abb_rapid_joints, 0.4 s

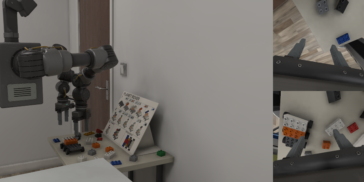R joints 95 -7 -122 106 -57 -3 -98, 390 2 82, -1 0 -100, 88 47 -1, 80. L joints 96 28 -126 130 -60 -17 -42, 368 219 92, 0 0 -100, -74 -67 0, 71. Torso joints 794. Base. Camera -253 -1456 571, 56 81 -16, 82 -57 1
T_ROB_R: MoveAbsJ [95.3,-7.2,-122.3,105.8,-56.8,-3.1,-97.7], vmax, fine, tool0;
T_ROB_R: g_MoveTo 79.8;
T_ROB_L: MoveAbsJ [95.6,28.1,-126.3,130.3,-60.1,-16.8,-42.1], vmax, fine, tool0;
T_ROB_L: g_MoveTo 70.8;
Set_torso [793.7];
Set_base [0.0,0.0,0.0];

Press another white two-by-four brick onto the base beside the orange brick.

T_ROB_R: MoveAbsJ [94.6,-9.3,-125.8,95.5,-53.2,1.4,-122.6], vmax, fine, tool0;
T_ROB_L: MoveAbsJ [95.5,28.2,-126.4,130.1,-60.0,-16.9,-42.3], vmax, fine, tool0;
Set_torso [794.6];
Set_base [0.1,0.0,0.0];
